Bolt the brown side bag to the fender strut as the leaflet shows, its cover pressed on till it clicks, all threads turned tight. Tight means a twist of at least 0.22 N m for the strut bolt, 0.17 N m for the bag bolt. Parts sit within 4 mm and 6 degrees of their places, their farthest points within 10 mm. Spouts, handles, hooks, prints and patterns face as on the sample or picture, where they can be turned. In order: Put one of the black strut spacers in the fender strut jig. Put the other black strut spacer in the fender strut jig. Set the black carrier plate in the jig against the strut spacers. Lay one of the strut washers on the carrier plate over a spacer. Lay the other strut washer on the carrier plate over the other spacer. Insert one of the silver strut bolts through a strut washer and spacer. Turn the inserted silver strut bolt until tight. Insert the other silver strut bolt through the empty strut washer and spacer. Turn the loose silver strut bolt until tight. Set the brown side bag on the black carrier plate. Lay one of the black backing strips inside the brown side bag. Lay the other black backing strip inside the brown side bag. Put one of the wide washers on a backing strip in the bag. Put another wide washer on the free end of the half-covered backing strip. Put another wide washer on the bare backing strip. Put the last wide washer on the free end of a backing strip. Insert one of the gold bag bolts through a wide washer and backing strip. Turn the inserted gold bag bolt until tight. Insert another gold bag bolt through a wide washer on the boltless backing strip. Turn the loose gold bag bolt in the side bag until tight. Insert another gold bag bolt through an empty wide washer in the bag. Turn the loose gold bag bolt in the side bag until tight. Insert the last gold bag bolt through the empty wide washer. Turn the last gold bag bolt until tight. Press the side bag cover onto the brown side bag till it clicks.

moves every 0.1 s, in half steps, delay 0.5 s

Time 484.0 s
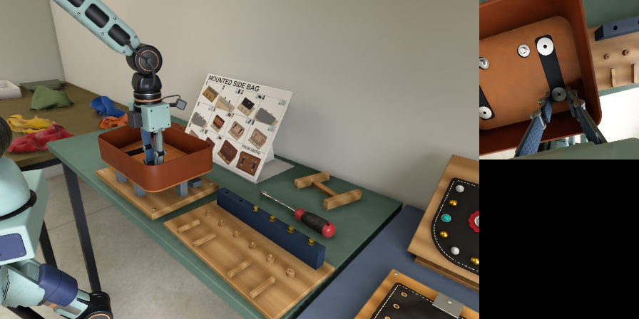C523 R447591444500600501571501429031e389466406

hold
R500480500
R500456500
R501430499
R506414497
R515414493
R531426486
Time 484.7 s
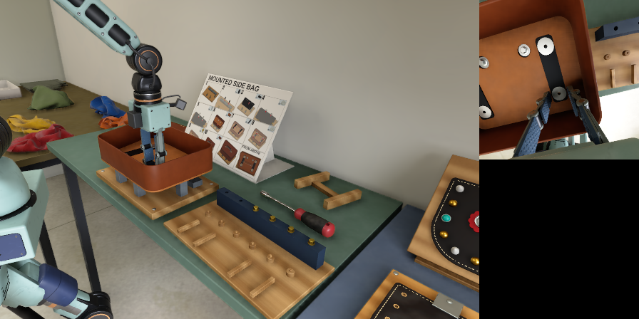C523 R447590444500600501571501430040e389466406

R555446475499496501500
R575466467499492501500
R590486459500490500500
R596496457500490500500
R599500456499488499500
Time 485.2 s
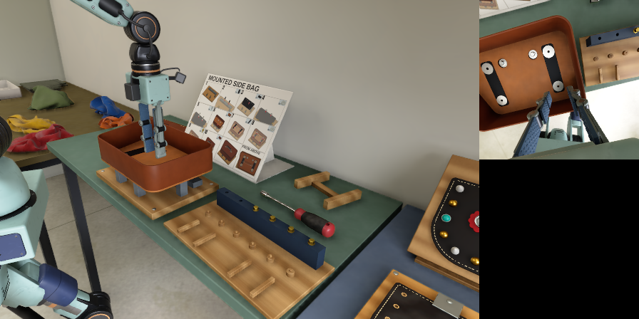C523 R448572444500600501571500430040e380465403

R599502457499488499500
R600502455499490499500
R600500455499490499500
R599502457500488497500
R594506455500488497500
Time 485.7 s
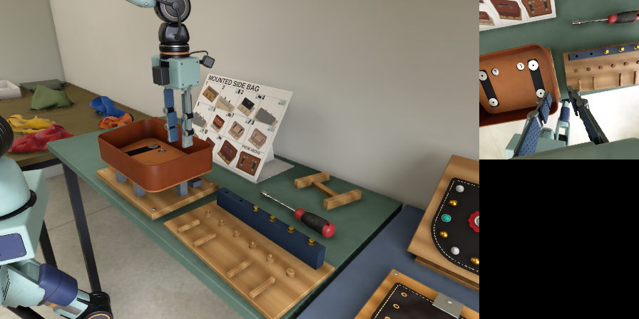C523 R469563435499600501576501435040e391466404

R582520462501492499500
R569536470501494499500
R546558481499496499500
R527576490
R511588497
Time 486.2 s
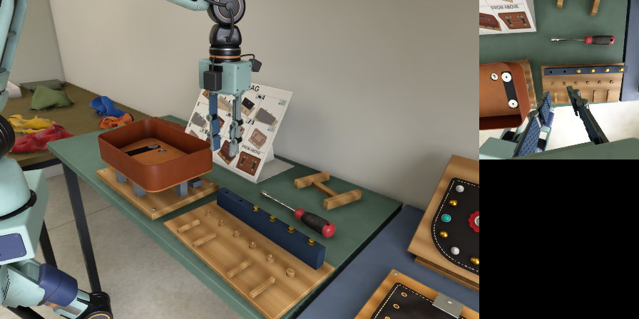C523 R496563423499600500583501444040e413473404

R501590499
R497572500
R499546501
R500522500
R500506500
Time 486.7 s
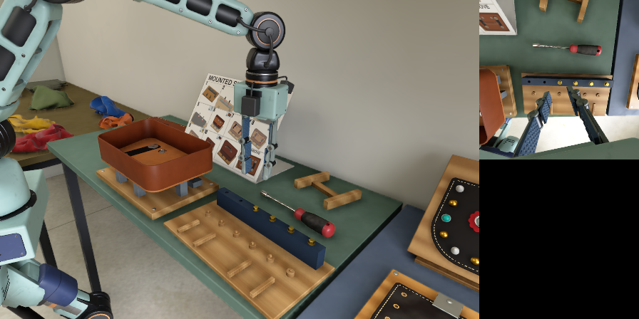C523 R512576416499600501586501448040e429483403

hold
hold
R500508500501500499480
R500518500501498499500
R500520500
